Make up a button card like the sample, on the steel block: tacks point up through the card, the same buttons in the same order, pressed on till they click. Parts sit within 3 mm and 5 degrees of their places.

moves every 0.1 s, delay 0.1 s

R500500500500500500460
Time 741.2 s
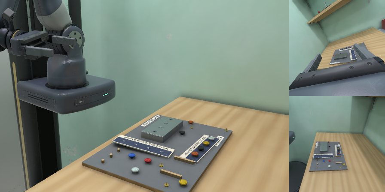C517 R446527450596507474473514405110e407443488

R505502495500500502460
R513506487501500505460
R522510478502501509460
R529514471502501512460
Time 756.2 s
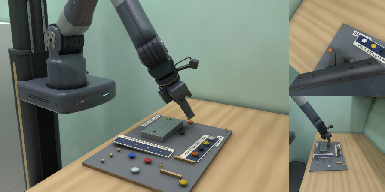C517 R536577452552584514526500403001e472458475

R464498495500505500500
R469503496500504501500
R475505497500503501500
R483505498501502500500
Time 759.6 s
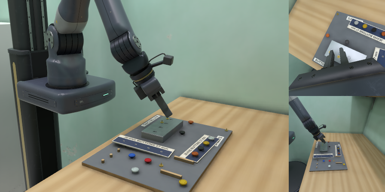C517 R522575450553584509517500401020e463453476

R548500498
R547501498500499499500
R545504498
R540507498501500499500
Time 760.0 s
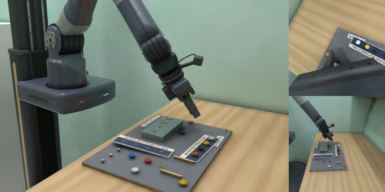C517 R543575449553584510518500402020e474459476

R534507499
R527507499
R520506500500500499500
R514505499
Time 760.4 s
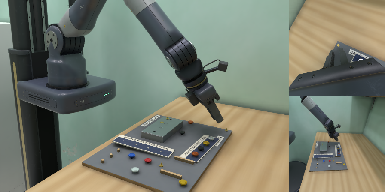C517 R558579448554584510518501402020e482466475

R509503499
R504501500
hold
hold
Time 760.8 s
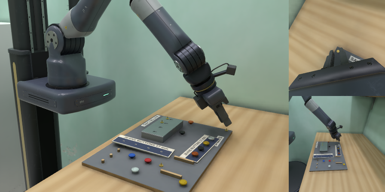C517 R563581447554583510518501402020e486469474

hold
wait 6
R502504501
R505508501
R506509501
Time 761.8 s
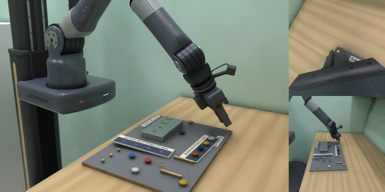C517 R564582447554583510518501402020e486470474

R504507500
R502504500
hold
hold
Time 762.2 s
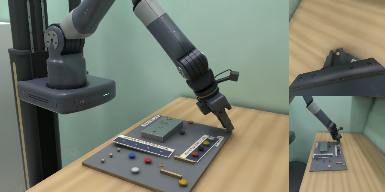C517 R566585448554583511518501402020e488473474

R498499500500500500480
hold
R499499500
hold
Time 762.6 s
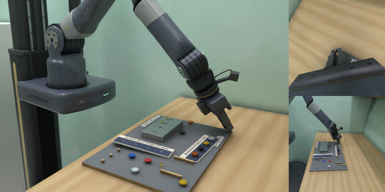C517 R566585448554583511518501402006e488473474

hold
hold
R492489499
R483480498
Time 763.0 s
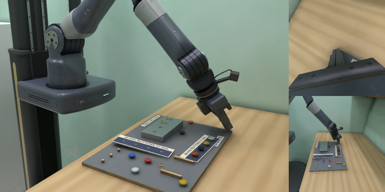C517 R566585448554584511518501402000e488473474

R470477496500501499500
R459481496
R452488494500502500500
R449496494
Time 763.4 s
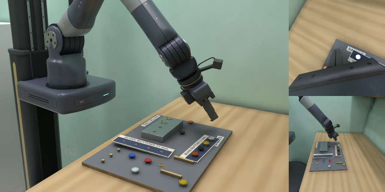C517 R551576446555583510517500401000e479464475

R446500494500502500500
R448502494
R453503494500501501500
R459503495500501501500
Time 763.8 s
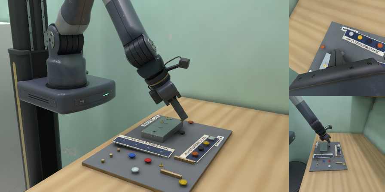C517 R529576444555583508514500401000e468457473

R466503496
R473503497500501500500
R481503498
R487502499
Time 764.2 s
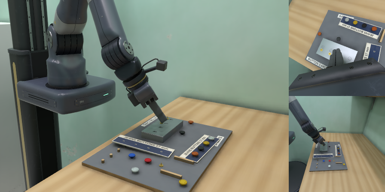C517 R515578442556583507512500401000e460455471

hold
R498499500
hold
hold
hold
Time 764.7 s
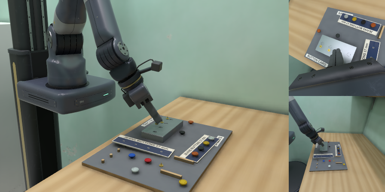C517 R513578442555583507512500401000e459455470

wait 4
R499502501
R499504501
R499505501
R499504501
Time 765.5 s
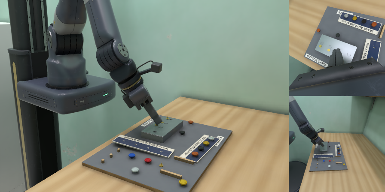C517 R513579442555583507512501401000e459455470

R499502501
R499500501500500501520
hold
hold
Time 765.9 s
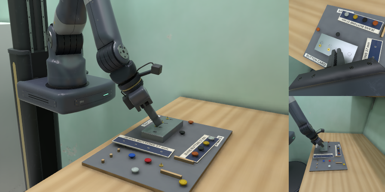C517 R513580442555583507512501401010e460456469

R500500500
hold
hold
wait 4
R499490498500501499500
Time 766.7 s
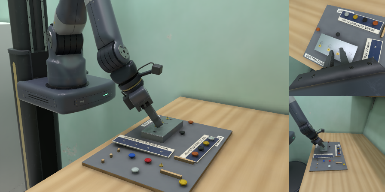C517 R513580442555583507512501401021e460456469

R499481493500502499500
R499485478500506500500
R499495462500509500500
R498500453500511500500
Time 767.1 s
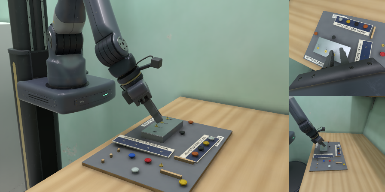C517 R512575435555583504506500400021e457454471

R498500451500512500500
R498501450499512500500
R498504453499511500500
R498506458500511500500
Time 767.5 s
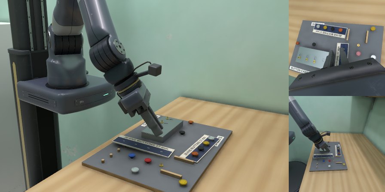C517 R511576414555583494489500401021e456458463

R498508465500509500500
R498508472499507500500
R499507479499505500500
R500505485500504500500
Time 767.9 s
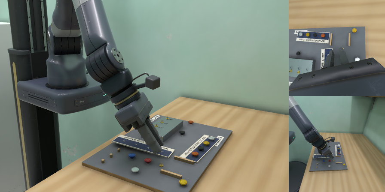C517 R510579399554583487477500403021e456465456

R499503490500503500500
R499501496
hold
hold
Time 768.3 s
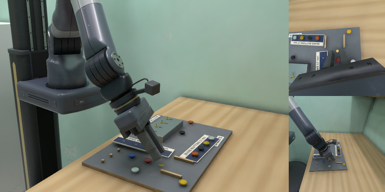C517 R510581396553583486473501404021e457467453

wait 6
R502504500500500500492
R506508499
R507509499
R505507500
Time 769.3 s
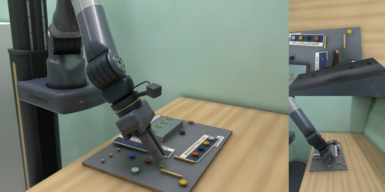C517 R512583395553584486474500404013e458469452

R503504500
hold
R499499501
R499499501500500500488
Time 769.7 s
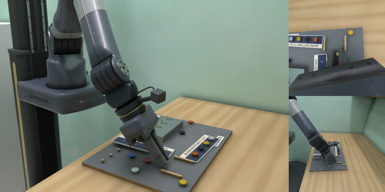C517 R513585395553584486474500404013e459470451

hold
hold
hold
hold
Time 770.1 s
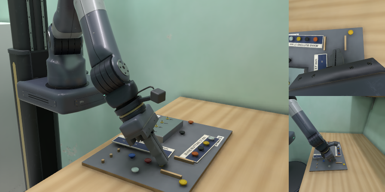C517 R513585395553584486474500404001e459470451

hold
R498491507499498500500
R497482515499495499500
R496481528500491499500
R494485540500488500500
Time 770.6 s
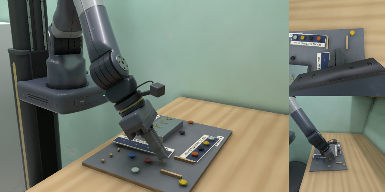C517 R513581398554583487477500403001e458467454

R493492547500485500500
R493497549500484500500
R493500545500486501500
R494500539501487500500
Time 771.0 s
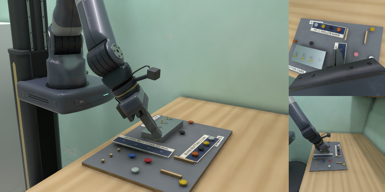C517 R510577417556583498498499400001e456460461

R495501532501489500500
R496501525500492500500
R497501518500494500500
R498500511501496500500
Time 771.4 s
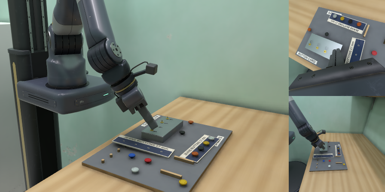C517 R509578432555583507514500401001e456457465

R499500506
hold
hold
hold
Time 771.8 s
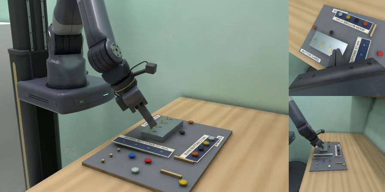C517 R508578435555583510517501402001e456456466

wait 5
R499501500
R498503501
R498504501
R498504501
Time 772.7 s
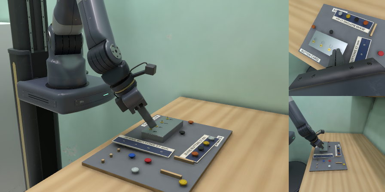C517 R508579435555583510517501401001e456457465

R499502500
R500500500500500500519
hold
hold
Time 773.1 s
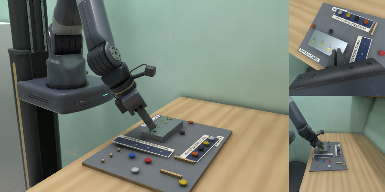C517 R508580435555583510517501401009e456457465

hold
hold
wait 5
R499500500499500500480
hold
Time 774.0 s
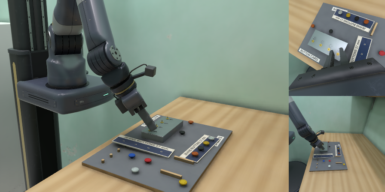C517 R508580435555583510517500401020e456457465

R499499501500500500500
R500499501
hold
hold
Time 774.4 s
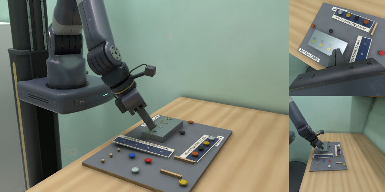C517 R508580435554583510517500401001e456457465

R499499500
R499498500
R500497500
R500498501
hold
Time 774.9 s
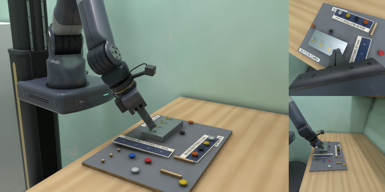C517 R508579435554583510517500401001e456457465

R500501501
hold
R500501500
hold
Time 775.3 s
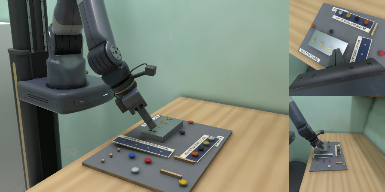C517 R508580435554583510517500401001e456457465

R499500500
R499500501500500500519
hold
hold
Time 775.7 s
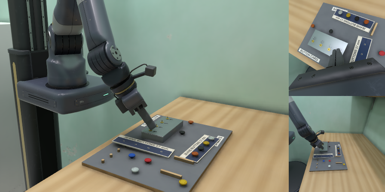C517 R508580435554583510517500401001e456457465

hold
hold
hold
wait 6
R499495497500502502500
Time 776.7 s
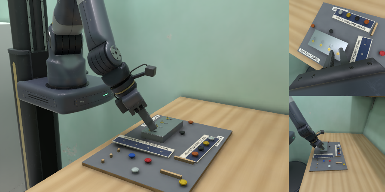C517 R508580435554583510517500401020e457457465

R498490494499505505500
R496490491499509509500
R495493488499512511538
R495495486499513512500
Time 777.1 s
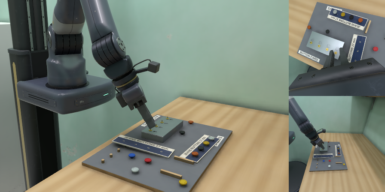C517 R507577432546588504507501400020e456455468

R495497486500513513500
R495499487501513513500
R494501487502514514500
R494503487502514513500
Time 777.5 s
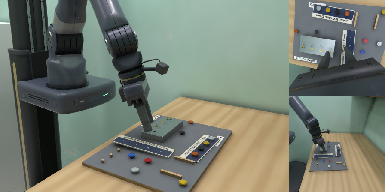C517 R505576426529596497488501401052e458454471

R494505488502513513500
R494506489503512512500
R495507490503511511500
R496506492502509508500
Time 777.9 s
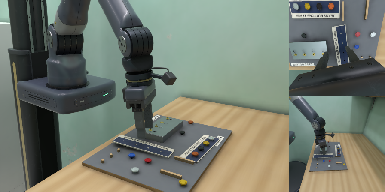C517 R502578420509600498469501405058e462457469

R497505494502507506500
R497504496502505505500
R498502498501503503500
hold
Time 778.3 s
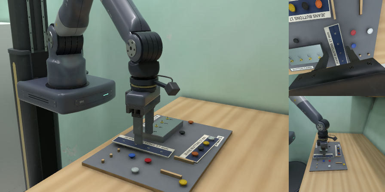C517 R501581418500600500460500408058e466461465

hold
R500500500
hold
hold
R499499500
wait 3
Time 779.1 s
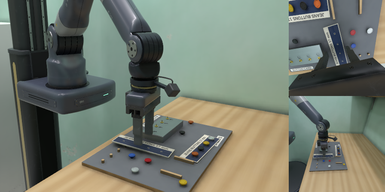C517 R501581418500600500459500409058e466462465

R499502500501501503500
R498506500502502505500
R498508500502502504500
R498508500501501503500
R499507500
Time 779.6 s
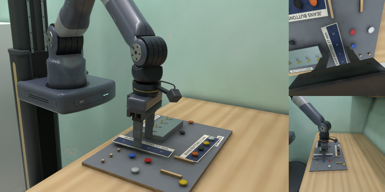C517 R500583417495600503457500410058e468464463

R499507501
hold
hold
R499499500500500500487
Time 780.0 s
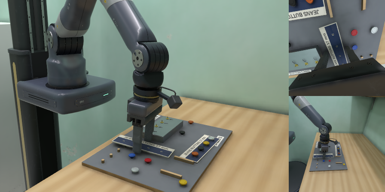C517 R500586417493600503457500410058e469466462

hold
hold
hold
hold
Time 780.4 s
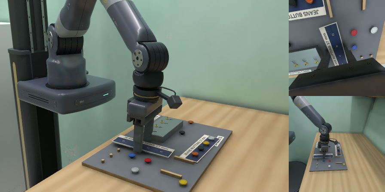C517 R500586417493600503457500410047e469466462

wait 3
R500493501
R500487501
R499484501
R499486500500499500500
R500489501500496500500
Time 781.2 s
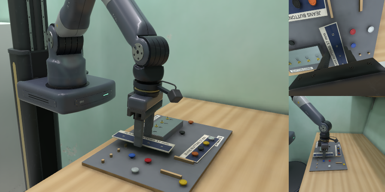C517 R500582417493600503457500410047e468464464

R501492502500492500500
R502495503500487499500
R503497504500483499500
R503497504500482500500
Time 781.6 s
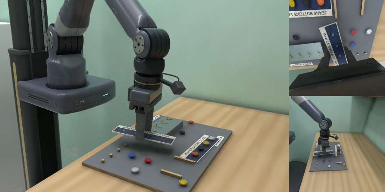C517 R501578418493600502468500405047e467462466

R503497504500481500500
R502497504500481499500
R502497504500482499500
R503497505500482500500
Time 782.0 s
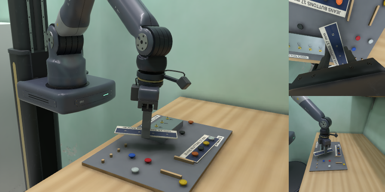C517 R502577420494600500496500400047e468461467

R503498505500481500500
R503498505500481499500
R503497504500481499500
R503497504500481499500
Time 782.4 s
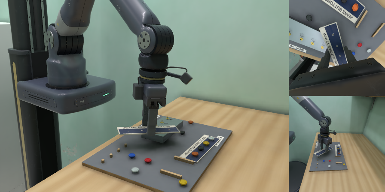C517 R504576422494600499524500403047e468460469

R503497504500482500500
R503497504500481500500
R503497505500481500500
R503497505500481499500
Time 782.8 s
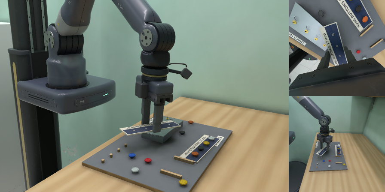C517 R506575423495600497551500414047e468459471

R503497505500481499500
R502498504500482500500
R503498504500482500500
R503498504500481499500
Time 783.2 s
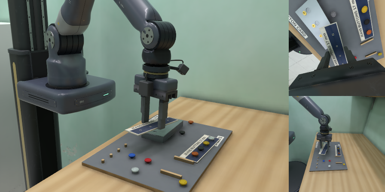C517 R507574425496600496574500432047e468458472

R503498504500481499500
R503499504500481500500
R503500505500482500500
R502500505500482500500
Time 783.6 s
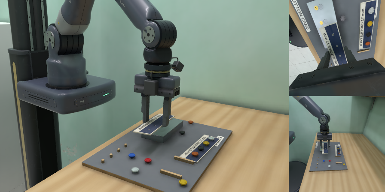C517 R509574427498600496590500456047e468457474

R502499504500481500500
R503499504500481500500
R503499504501481500500
R503499504501481500500
